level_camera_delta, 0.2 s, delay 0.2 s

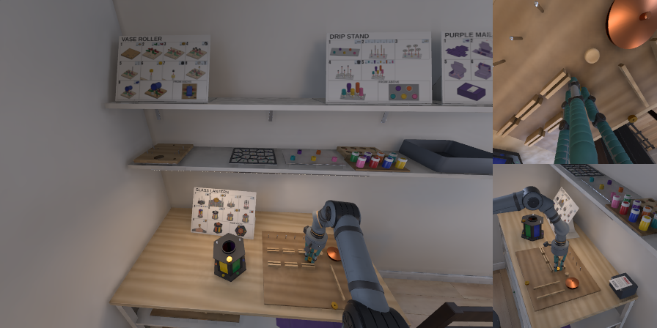R 354 890 564, 0 100 -1, 100 0 -5, 24. Base. Camera 918, 0 47 88, 100 0 0

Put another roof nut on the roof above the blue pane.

R498482501500498500490
